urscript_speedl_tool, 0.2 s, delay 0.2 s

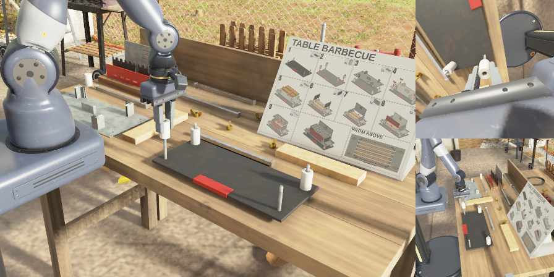R -99 469 1000, 0 100 0, -64 0 -77, 24. Base. Camera 582, 1 45 89, 100 -2 0

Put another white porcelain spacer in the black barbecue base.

speedl(in_tool([0.000, 0.000, 0.000, 0.00, 0.00, 0.00]), a=5)
rq_move(254)
set_base([0.000, 0.000, 0.00])
